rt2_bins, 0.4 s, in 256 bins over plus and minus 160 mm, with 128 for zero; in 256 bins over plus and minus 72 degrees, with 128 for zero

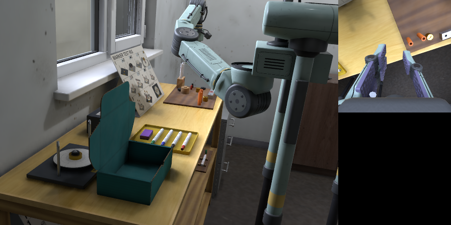R 511 -553 244, 0 0 -100, -36 -93 0, 32. Base. Camera 229 1076 521, 21 -92 -32, -97 -25 7

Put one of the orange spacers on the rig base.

0 128 128 128 128 128 128 188 128 99 128
